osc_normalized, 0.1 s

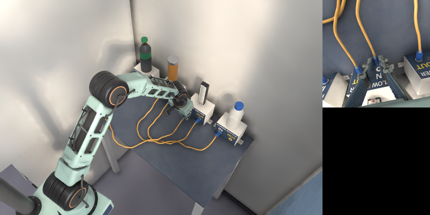R 635 -137 53, 30 -5 -95, 16 99 0, 14. Base. Camera -61 -420 1167, 49 30 -82, 51 -86 0

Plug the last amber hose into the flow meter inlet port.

[0.015, -0.005, -0.004, -0.002, -0.010, 0.000, 1.00, 0.000, 0.000, 0.000]
